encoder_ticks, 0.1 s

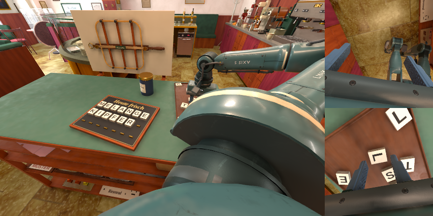R joints 62 125 -75 122 -80 75 -109, 198 -522 48, 0 0 -100, 96 29 1, 47. L joints 4 111 16 124 119 -94 37, 309 349 190, 0 0 -100, 0 -100 0, 110. Torso joints 265. Base. Head -55 40. Camera 78 -70 412, 44 -63 -64, -82 -57 0
2752,3476,1199,3440,1135,2898,810,47,2094,3313,2232,3457,3400,979,2472,110,265,0,0,2048,1421,2503

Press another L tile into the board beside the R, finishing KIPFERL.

2751,3475,1200,3441,1133,2897,813,47,2093,3313,2232,3457,3400,979,2472,110,265,0,0,2048,1421,2503
